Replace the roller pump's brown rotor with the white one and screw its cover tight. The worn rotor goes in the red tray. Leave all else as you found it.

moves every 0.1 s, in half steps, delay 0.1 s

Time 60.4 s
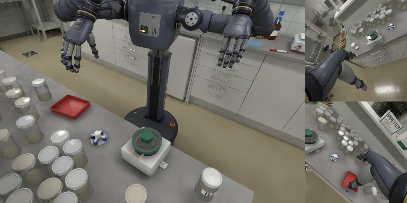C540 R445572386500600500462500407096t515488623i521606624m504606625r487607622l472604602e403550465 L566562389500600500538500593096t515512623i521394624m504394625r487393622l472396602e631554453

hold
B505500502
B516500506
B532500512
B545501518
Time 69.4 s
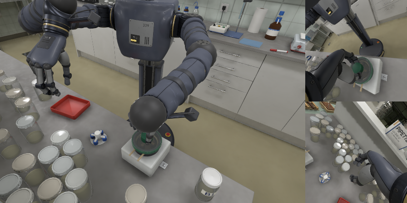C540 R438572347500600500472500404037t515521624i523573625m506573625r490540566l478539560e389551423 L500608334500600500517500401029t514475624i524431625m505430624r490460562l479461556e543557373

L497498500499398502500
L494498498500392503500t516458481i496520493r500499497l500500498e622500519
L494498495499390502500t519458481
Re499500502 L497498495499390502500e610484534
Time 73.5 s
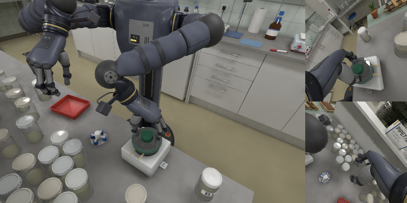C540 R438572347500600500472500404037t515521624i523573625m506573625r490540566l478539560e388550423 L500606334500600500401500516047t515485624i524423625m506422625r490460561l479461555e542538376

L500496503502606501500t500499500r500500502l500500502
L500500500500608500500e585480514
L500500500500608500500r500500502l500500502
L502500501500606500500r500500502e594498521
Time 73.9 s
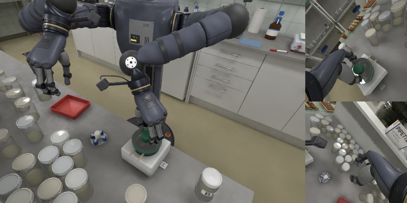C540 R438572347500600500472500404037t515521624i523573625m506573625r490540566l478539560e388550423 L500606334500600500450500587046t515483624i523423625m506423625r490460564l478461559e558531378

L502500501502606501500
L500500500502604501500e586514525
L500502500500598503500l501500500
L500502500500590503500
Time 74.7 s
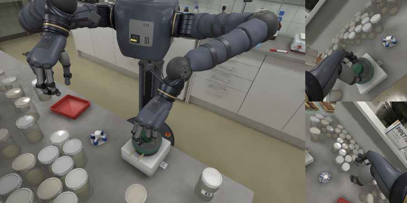C540 R438572347500600500472500404037t515521624i523573625m506573625r490540566l478539560e388550423 L500606335501600500574500567045t515483624i523423625m506423625r490460566l479461560e586536386

L501502498500568500500
L503502500500572500500
L500500500500580500500
L499502502500586500500
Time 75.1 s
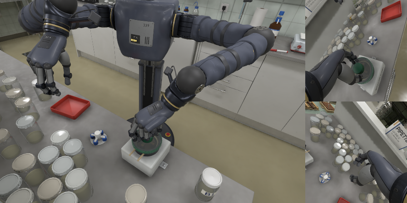C540 R438572347500600500472500404037t515521624i523573625m506573625r490540566l478539560e388550423 L500606334500600500598500522045t515483624i523423625m506423625r490460566l479461560e588547385

L497502500500594500500
L498502499500602500500
L500502500500608500500e396512465
L499502502500610500500
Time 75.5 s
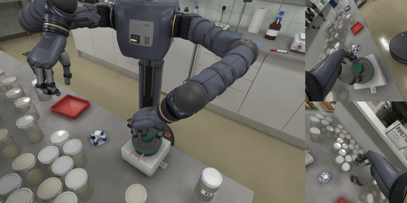C540 R438572347500600500472500404037t515521624i523573625m506573625r490540566l478539560e388550423 L500607334500600500588500453045t515483624i523423625m506423625r490460566l479461560e575555378

L499498502498608499500
L499500502500608497500
Re499500502 L500500500500596497500e385492498
L500500500500576497500e412484505
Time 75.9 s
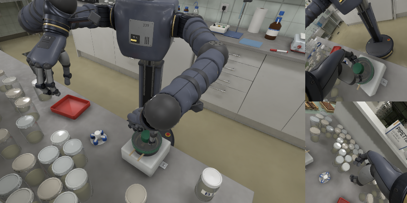C540 R438572347500600500472500404037t515521624i523573625m506573625r490540566l478539560e388550423 L500607335499600501528501404045t515483624i523423625m506423625r490460566l479461560e550556373

L501498498497556497500e438470506
L503498500497532497500
L504498498498510499500
hold
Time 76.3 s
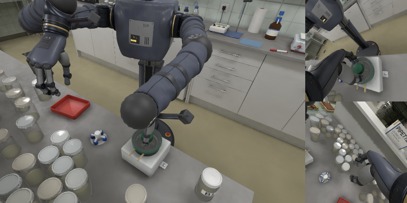C540 R438572347500600500472500404037t515521624i523573625m506573625r490540566l478539560e389551423 L500607335500600500495500400045t515483624i523423625m506423625r490460566l479461560e537552374

hold
Lt500495500i500505500m500505500
hold
Li500505500m500505500
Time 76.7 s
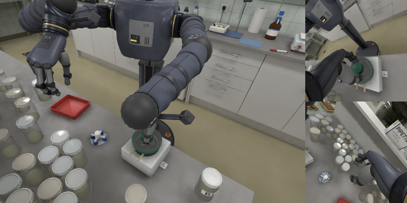C540 R438572347500600500472500404037t515521624i523573625m506573625r490540566l478539560e389551423 L500607334500600500495500400041t515481624i523425625m506425625r490460566l479461560e536552374

Lt500496500i500505500m500505500
Lt500499500i500505500m500505500
Lt500501500i500502500m500502500
Lt501488498i499505499m500505498r500500499l500500499
Lt503470491i499513496m500513495r500500497l500500497
Lt505456481i498521493m499520491
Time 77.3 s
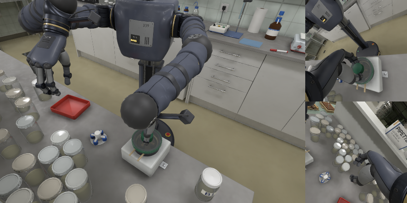C540 R438572347500600500472500404037t515521624i523573625m506573625r490540566l478539560e389551423 L500607335500600500495500400034t515479624i523430626m506430626r490460566l479461560e536552374

Lt505457481i498522493m499521491r500500497
L500500500500490500500t506457480i497524492m499523490r500500497l501499497
L502500501500460500500
L502500501500428500500r500500497
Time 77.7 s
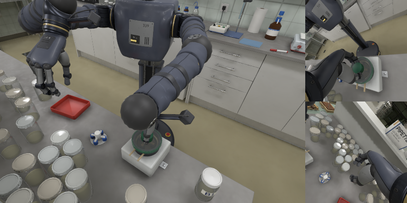C540 R438572347500600500472500404037t515521624i523573625m506573625r490540566l478539560e389551423 L500607334500600500498500400030t514475624i525431625m506431625r490460562l479461556e537552374

L502500501500404500500r500500497l500500498e606492497
L502500501500392500500
L502500501499388502500r500499498l500500498e632484516
L500500500499388502500e625476528
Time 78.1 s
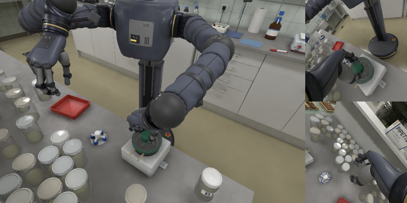C540 R438572347500600500472500404037t515521624i523573625m506573625r490540566l478539560e388550423 L500607334501600500558500418030t514476624i525431625m506431625r491460559l479460554e557551374

L500500500499388502500
L500500500500392500500t507457480r499499499l500499499e595468540
L500500500499402502500e567456535
L499500502499410502500
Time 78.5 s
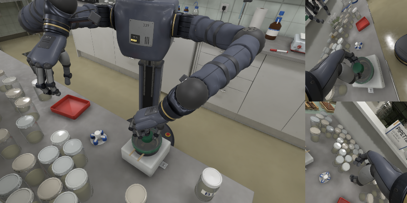C540 R438572347500600500472500404037t515521624i523573625m506573625r490540566l478539560e388550423 L500607334501600500599499486030t514476624i525431625m506431625r490459557l479460552e579546381

L499500502500420500500r500499499l500499499e516436524
L499500502500432500500
L499502502500440500500e474422515
L497502500500444500500
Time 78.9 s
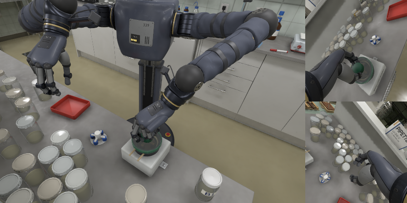C540 R438572347500600500472500404037t515521624i523573625m506573625r490540566l478539560e388550423 L500607334500600500590500543030t514476624i525431625m506431625r490458556l478458551e584533386

L497500500500444500500
L499500502501446498500e450442510
L499502502501446498500t508456480r500499499e476482501
L498502499500446500500e492510491
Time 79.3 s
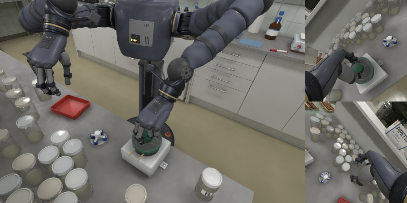C540 R438572347500600500472500404037t515521624i523573625m506573625r490540566l478539560e388550423 L500606335500600500566500575030t514476624i525431625m506431625r490458556l478458551e575517389

L498502499498434499500e495530481
L497502500500410497500e484550469
L497500497501394498500e466562459
L498500499500388500500
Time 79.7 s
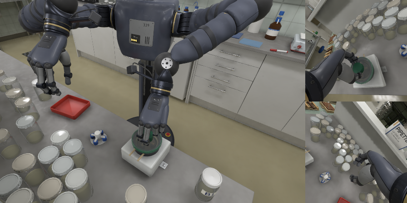C540 R438572347500600500472500404037t515521624i523573625m506573625r490540566l478539560e388550423 L500606335500600500531500595030t515476624i525431625m506431625r490457555l478458551e573523385

L498500499498386499500
L497500497500386497500
L497500497501388498500
L500500497501388498500t509456479i496524491e412526487
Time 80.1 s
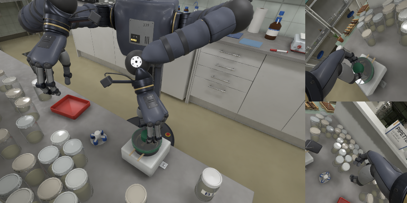C540 R438572347500600500472500404037t515521624i523573625m506573625r490540566l478539560e388550423 L500606335499600500443500582030t515476624i525431625m506432625r490457555l478458551e558528379

L500500497501388498500e413524492
L500500497501386498500
L500500497501396498500e436536496
L500500497501412498500
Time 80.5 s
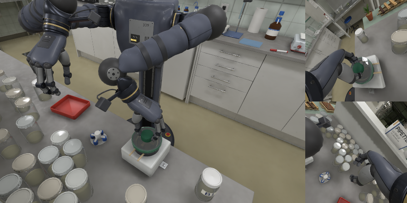C540 R438572347500600500472500404037t515521624i523573625m506573625r490540566l478539560e388550423 L500606335500600499403500525030t515476624i524431625m506432625r490457555l478458551e541534377

L500498497502438501500m500520491
L500492497502470501500
L501490498
L500492500
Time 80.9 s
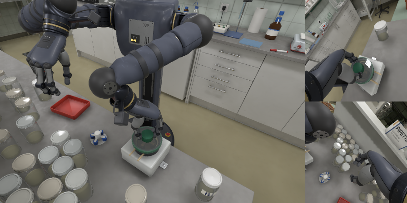C540 R438572347500600500472500404037t515521624i523573625m506573625r490540566l478539560e388550423 L500606335500600499405500470030t518476624i524431625m507432625r490457555l478458551e534539376

Lt503456479
hold
hold
hold
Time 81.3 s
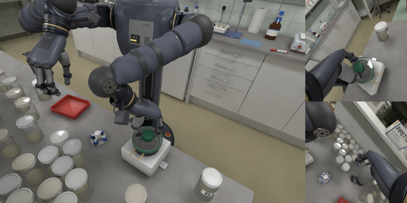C540 R438572347500600500472500404037t515521624i523573625m506573625r490540566l478539560e388550423 L500605334500600500405500469030t520476624i524431625m507433625r490457555l478458551e534539376

Lt501456479
R503502500 L500496500
R521508497 L500480500
R543518492 L504462498
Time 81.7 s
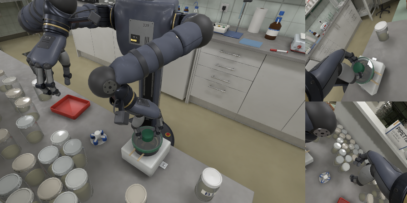C540 R438572347500600500472500404037t515521624i523573625m506573625r490540566l478539560e389550423 L500604334500600500405500469030t519476624i524431625m507432625r490457555l478458551e534539376

R570528485 L531458484
R591536482 L561466470t501456479
R604542478e576518456 L586480457e545484499
R614544475e586520457 L598492449
